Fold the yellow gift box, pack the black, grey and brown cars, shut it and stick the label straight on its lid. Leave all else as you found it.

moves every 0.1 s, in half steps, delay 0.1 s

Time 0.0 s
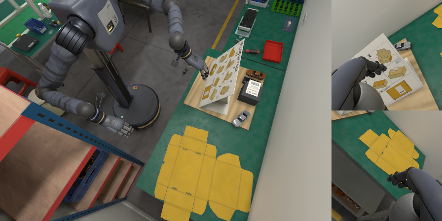C566 R428703318500600500596500471096t515488623i521606624m504606625r487607622l472604602e334668357 L528679383500600500404500529096t515512623i521394624m504394625r487393622l472396602e498642470

hold
R518502502497504495500
R544506503493508490500
R570510504490510485500
R590512505487512482500
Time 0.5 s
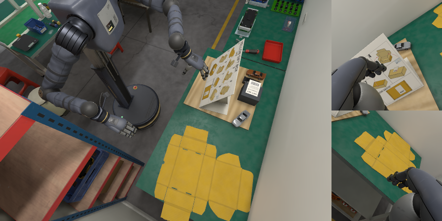C566 R435704318505600496594494467096t515488623i521606624m504606625r487607622l472604602e337671357 L528679383500600500404500529096t515512623i521394624m504394625r487393622l472396602e498642470

R600512505488514479500
R600514505488514479500
R598514503489512481500
R600510502490510483500
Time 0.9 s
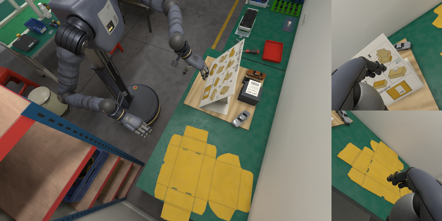C566 R457707318518597486589477459096t515488623i521606624m504606625r487607622l472604602e351684359 L528679382500600500404500529096t515512623i521394624m504394625r487393622l472396602e498642470

R601508497495508486500
R601504489503506490500
R601504487507506493500 L500500500
R602508488503506493500
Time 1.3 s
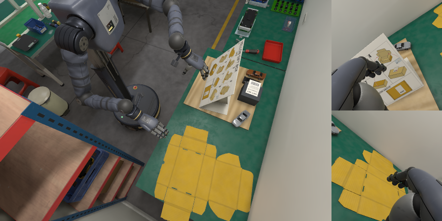C566 R480708316526595483584469455096t515488623i521606624m504606625r487607622l472604602e372693360 L528679383500600500404500529096t515512623i521394624m504394625r487393622l472396602e498642470

R601510489501506494500
R599506491
R590504492500502497500
R576502490500502497500
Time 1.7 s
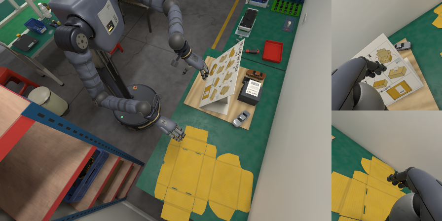C566 R502710314528595484581468451096t515488623i521606624m504606625r487607622l472604602e394695359 L528679383500600500404500529096t515512623i521394624m504394625r487393622l472396602e498642470

R549500492500502497500
R518498497
R500500500
hold
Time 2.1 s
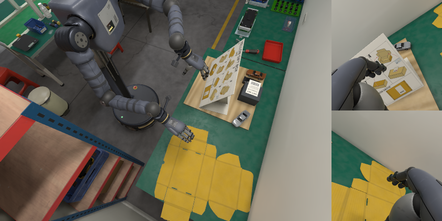C566 R511710312529594483580467450096t515488623i521606624m504606625r487607622l472604602e405694359 L528679383500600500404500529096t515512623i521394624m504394625r487393622l472396602e498642470

hold
R500500500
B501500499
B508500493
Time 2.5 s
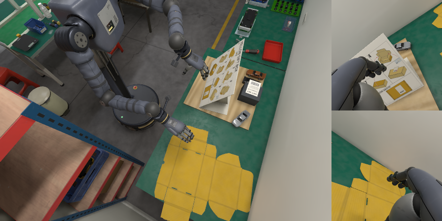C566 R511710312529594483580466450096t515488623i521606624m504606625r487607622l472604602e405694359 L528679383500600500404500529096t515512623i521394624m504394625r487393622l472396602e498642470

B520500482
B533499469
R507508493 L510506493 B544498459
B553498453
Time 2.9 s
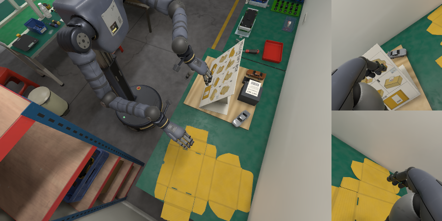C566 R510709304529594482577466446096t515488623i521606624m504606625r487607622l472604602e408694356 L531678374501600500406501534096t515512623i521394624m504394625r487393622l472396602e507642462

L503504493 B558497449
R499500498 B560497446
B558497448
B554498453
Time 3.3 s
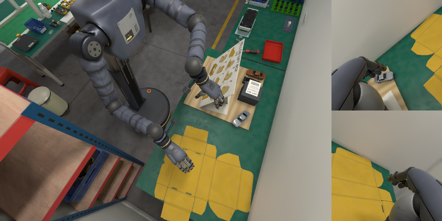C566 R510710274525594477567467433096t515488623i521606624m504606625r487607622l472604602e416694345 L543679338500600500413500550096t515512623i521394624m504394625r487393622l472396602e531642434

B546498459
B536499467
R496496505 L496496505 B524499478
R496494508 B511499490
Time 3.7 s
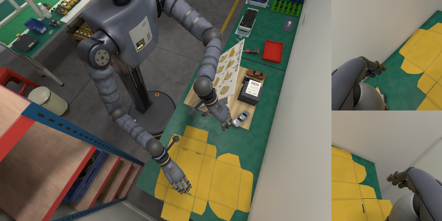C566 R507711255522594475559467426096t515488623i521606624m504606625r487607622l472604602e422694335 L547679316500600500419499559096t515512623i521394624m504394625r487393622l472396602e547642409

R499494508 L497494510 B502500490
L497494510 B499500477
R497496502 L495496503 B499500462
R495502496 L495502493 B500500459
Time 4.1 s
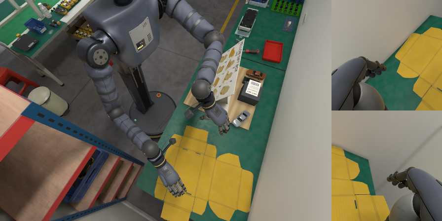C566 R498709251520594473554466423096t515488623i521606624m504606625r487607622l472604602e420694334 L542678310500600500423500564096t515512623i521394624m504394625r487393622l472396602e549642403

B501500470
R500502497
R508498504 L507498507
hold
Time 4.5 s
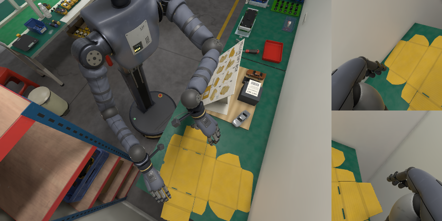C566 R484710246519594472548467419096t515488623i521606624m504606625r487607622l472604602e412694337 L532679300500600500428500569096t515512623i521394624m504394625r487393622l472396602e546642393

hold
R496500498
hold
hold
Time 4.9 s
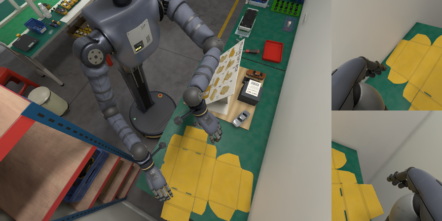C566 R486710247519594472549466419096t515488623i521606624m504606625r487607622l472604602e413694337 L534679302500600500428500569096t515512623i521394624m504394625r487393622l472396602e547642394

hold
hold
hold
R499502498 L499502498
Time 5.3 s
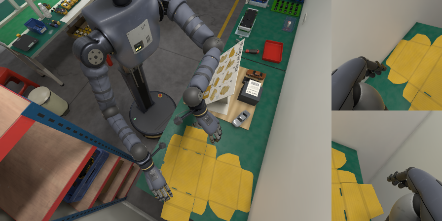C566 R486710247518594472549466419096t515488623i521606624m504606625r487607622l472604602e412694337 L534679302500600500428500569096t515512623i521394624m504394625r487393622l472396602e546642394

R499510498e500510500 L499510498e500510500
R500522500e500524500 L500522500e500524500
R501536502e500536500 L501536502e500536500
R501546502e500542503 L501546502e500544500
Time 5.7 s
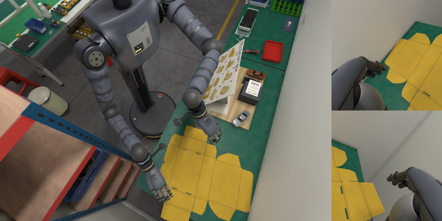C566 R486712247519594472549466419096t515488623i521606624m504606625r487607622l472604602e412696337 L533681302500600500428500569096t515512623i521394624m504394625r487393622l472396602e546644394

R500554500e500544503 L500554500e498548501
R500546500e498542501 L500546500e500544500
R500538500e500540500 L498538501e500540500
R500536500e500540500 L498536501e500538500
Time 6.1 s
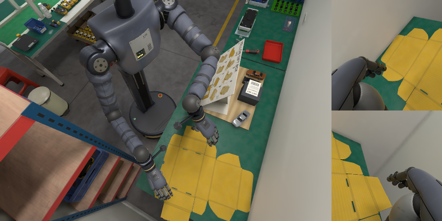C566 R486724247518594472549467419096t515488623i521606624m504606625r487607622l472604602e412706337 L533693302500600500428500569096t515512623i521394624m504394625r487393622l472396602e546654394

R501540502e500540500 L500540500e500540500
R500540500e500540500 L500542500e500540500
R500538500e500540500 L500540500e500540500
R500536500e500540500 L500538500e500540500
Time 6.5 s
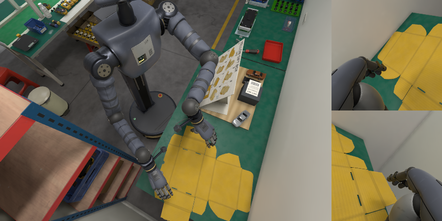C566 R486732247518594472549467419096t515488623i521606624m504606625r487607622l472604602e412715337 L533701302500600500428500569096t515512623i521394624m504394625r487393622l472396602e546663394

R500536500e500540500 L500536500e500538500
R500530500e500538497 L500528500e502534499
R500516500e500528497 L500516500e502522499
hold
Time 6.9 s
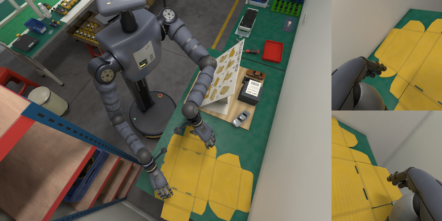C566 R486741247519594472549466419096t515488623i521606624m504606625r487607622l472604602e412723337 L533709302500600500428500569096t515512623i521394624m504394625r487393622l472396602e546671394

hold
hold
hold
hold
Lm500501500
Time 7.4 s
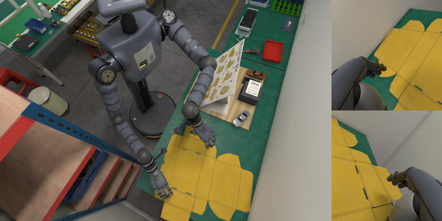C566 R486740247519594472549466419096t515488623i521606624m504606625r487607622l472604602e413725336 L533709302500600500428500569096t515512623i521394624m504394625r487393622l472396602e546672393

Li498500500m500515500r500508501l500501501
Li496500500m500547485r500538496l502520507
Li495500500m501555465r502563471l505552498
Lm502542453r502554450l507562471
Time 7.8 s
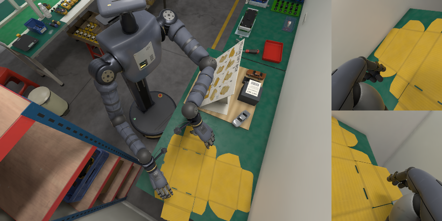C566 R486741247519594472549466419096t515488623i521606624m504606625r487607622l472604602e412725336 L533709302500600500428500569086t515512623i518395624m504427619r487419621l473408607e546672393

Li498500500m502518464r502527451l505542452
Lr501505473l502514464
Ll500500482
Lr500499497
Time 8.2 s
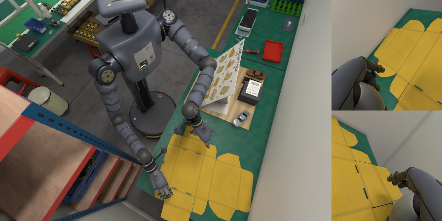C566 R486741247519594472549466419096t515488623i521606624m504606625r487607622l472604602e412725336 L533709302500600500428500569072t515512623i516395624m506456575r490460568l478462564e546672393

Rm500499500 Lr500500498l500499497
Ri498500500m500485500r500492501l500499501 Lr500500499l501500498
Ri496500500m500453485r500462496l502480507 Ll501500499
Ri495500500m501445465r502437471l505448498
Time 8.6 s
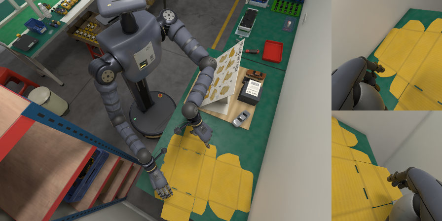C566 R486741247519594472549466419096t515488623i521606624m504603625r488605622l472604602e412725336 L533709302500600500428500569072t515512623i516395624m506457575r490460566l478461560e546672393

Rm502458453r502446450l507438471
Ri498500500m502482464r502473451l505458452
Rr501495473l502486464
Rl500500482
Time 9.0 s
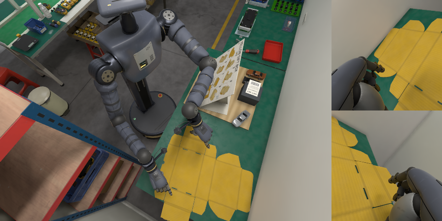C566 R486741247519594472549466419071t515488623i516605624m506544577r489540572l479538570e413725336 L533709302500600500428500569072t515512623i516395624m506457575r490460566l479461560e546672393

Rr500501497
R502502496500502500500t500508501i500492501l501501496 L502506503t500492501i500508501
R505506487500506503500t500512501i500489501 L507516507501496502500t500488501i500511501
R508510480499508506500t500513501i500488501 L510524507501494502500t500488501i500512501
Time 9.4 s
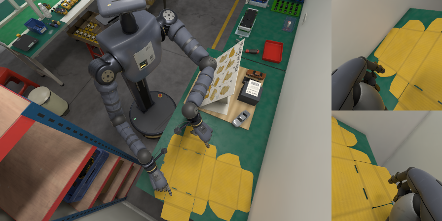C566 R486741246518594472548467419065t515492624i516600625m506543575r490540566l479539560e413725336 L534710302500600500427500569065t515508624i516400625m506457575r490460566l479461560e547673394

R511510477499508506500t500511497i499487491 L511526509501496502500t500489498i499513492
R510508476502506506500t500511491i500486486 L513530511501494502500t500489491i500514486
R507506473502506506500t501513483i501488484 L514534512500492503500t501487483i501512483
R505506469505508507500t500509485i500497492 L515538514501492504500t500490485i500503492
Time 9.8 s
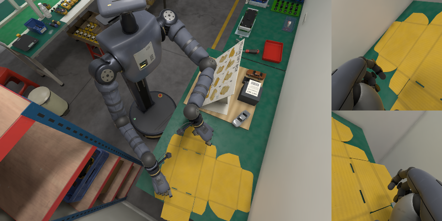C566 R488743241512595472545469416039t516509619i515581614m506543575r490540566l479539560e419724334 L536717304498600501424498565039t516491619i515419615m506457575r490460566l479461560e547676395

R507504465506508508500t499504492i500498496 L518540514501492504500t499496492i500502496
R506502461507506510500t499501500i500499500m500500499 L518540514499490506500t499499500m500500499
R504504460507506510500t500506500i501493497m500500497r500500498l500500498 L515542514499490506500t500495500i501507497m500500497r500499498l500499498
R499502461506502505500t500502499i500498500m500500499r500500499l500499500 L515542514501490504500t500498499i500501500m500500499r500500499l500499500
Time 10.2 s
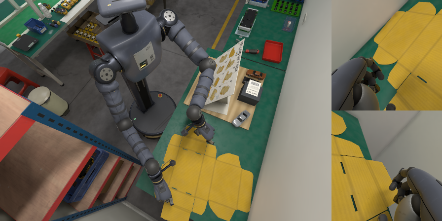C566 R489744233505597476542476412030t515515609i516578609m506543574r490540566l479539559e425719327 L540725307494600500420495560030t515485609i516422608m506457574r490460566l479461560e548681399

R493500463508496501500t501506497i501495498m500500498r500500498l500500498 L514542512501490504500t501500498i500499500m500500501r500500501
R488498462507494500500t500497499i499504500m500500502r500500501l500500501 L515540514501492504500r500500501l500500501e502514513
R489498464506492498500 L518538514499492506500e506512515
R490500465506492498500 L519538516499490506500
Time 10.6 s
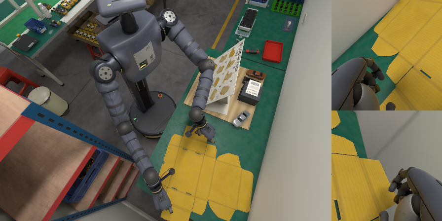C566 R487745224504598482545482412026t516519607i516575607m506543573r490540565l478539559e428713320 L543735310491600500416492554029t516484607i516423608m506457574r490460566l479460560e548685402

R489504471506492498500i500501500 L519538516501490504500
R490506475503492498500 L515534511501492504500
R490510483500494497500 L509532509
R490510485499494496500 L505530507501496502500
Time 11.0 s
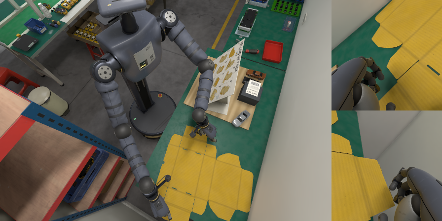C566 R485746218506599486550485415030t516516607i516578607m506543575r490540566l478539559e428708314 L547743313487599500413489549029t516484607i516422608m506457574r490460566l478460560e548689405

R491512487499494496500 L505528504
R493508490499496498500 L501520502498498501500
R497504495499498498500 L501510502
hold
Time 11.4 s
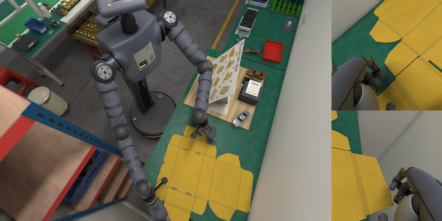C566 R483748216509599486552483417030t516516607i516578607m506543575r490540566l478539559e427707312 L547748314486599500413488547029t516484607i516422608m506457574r490460566l478460560e547691406

hold
hold
R501514502 L499514498
R504526502 L495528496
R507530503 L493534497
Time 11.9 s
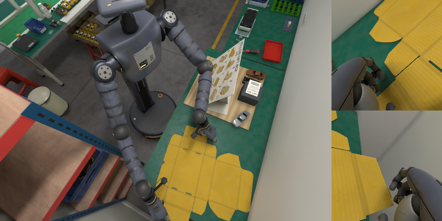C566 R483749216509598485552483417030t516516607i516578607m506543575r490540566l478539559e427707312 L547749313486599499412488547029t516484607i516422608m506457574r490460566l478460560e547692406

R507526503 L495528496
R509516506 L492516496
R510506507 L488504497
R503504515t501500500 L488502504
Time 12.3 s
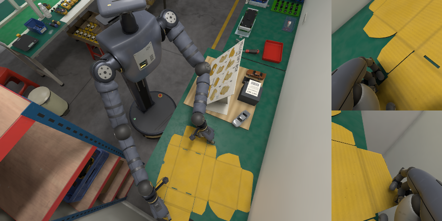C566 R485754216509598485552483417030t515516607i516578607m506543575r490540566l478539559e428707313 L546755313486599499412488547029t516484607i516423607m506457574r490460566l478460560e544694405

R492506523500502500500t502500500 L489502513e509500509
R483508532 L491502521
R480508537501504502500t502497500 L490502527501498502500
R477506541t502496500 L488502528
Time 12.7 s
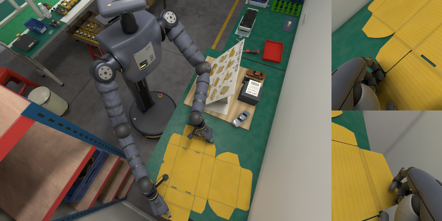C566 R484754220509598485552482416027t515519606i516578607m506543575r490540566l478539559e425711316 L544755315486599499412488547030t516484607i516422607m506457574r490460566l478460560e545694406

R476506542500504500500 L488502531500498500500
R473506544500506500500t502495500 L486502532
R472506547 L487502534501498502500
R473506549502504499500 L486502535501498502500
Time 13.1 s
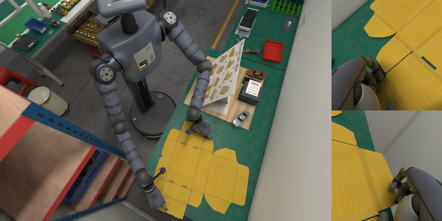C566 R479754229508598485549482415027t516518607i516578607m506543575r490540566l478539559e419717323 L541755321486599499412489546030t516484607i516422607m506457574r490460566l478460560e548697412

R472506550502506499500t502495500 L486502535
R471506548 L484502533502498499500
R472506547501504502500t501495500 L486502532i500501501
R474508546501504502500 L486502532501498502500e511502522
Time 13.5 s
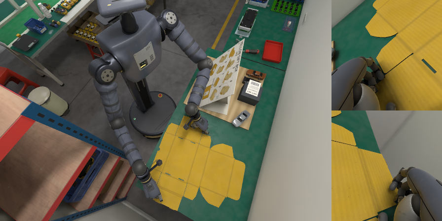C566 R473754239509598485546482413029t517517607i516578607m506543575r490540566l478539559e412723332 L538755329487599499411489544030t516484607i516422607m506457574r490460566l478460560e549699417

R475508545500504500500 L488502531
R476508542500504500500 L488502528
R478508538500504500500t500496500 L490502527500498500500
R482508533 L489506523
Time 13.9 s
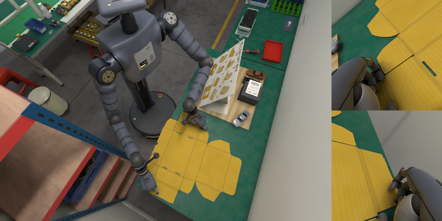C566 R468754248508598484544482412029t517516607i516578607m506543575r490540566l478539559e407726340 L536755335486599499411488543029t516484607i516422608m506457574r490460566l478460560e551699422

R483508527501502502500 L493510517
R488508518501502502500 L495508511
Rt500495499 L497508507
hold
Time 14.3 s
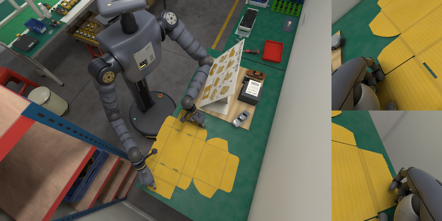C566 R465754253507598484542483411029t516516607i516578607m506543575r490540566l478539559e404727345 L534755339487599498410489543029t516484607i516423607m506457574r490460566l478460560e552701425

hold
R500484503 L500484500i499500501
R499464506499496498500 L499464496500504500500
R499462526494486495500t500500499 L493464476493514497500
